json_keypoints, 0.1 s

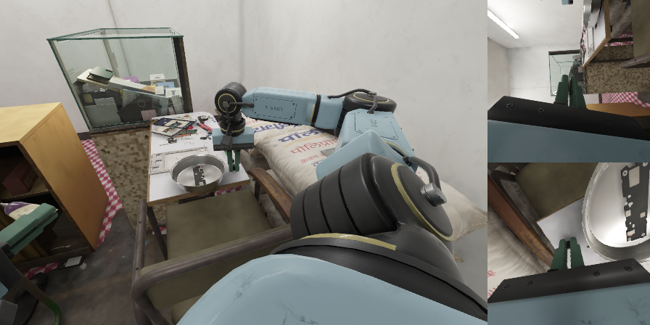R 313 -534 732, 0 0 -100, 85 53 0, 8. L 463 -150 836, 25 -97 0, 28 8 -96, 5. Camera 59 -79 1106, 36 -74 -57, -90 -44 0
{"right": {"points": [312.7, -533.9, 852.0, 300.8, -541.3, 732.0, 324.4, -526.5, 732.0]}, "left": {"points": [432.2, -34.3, 836.4, 466.0, -149.5, 823.9, 459.0, -151.4, 848.1]}}

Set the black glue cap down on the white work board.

{"right": {"points": [312.8, -533.9, 852.0, 294.5, -545.3, 732.0, 330.8, -522.6, 732.0]}, "left": {"points": [432.1, -34.5, 836.5, 465.3, -149.8, 826.5, 459.5, -151.4, 846.0]}}
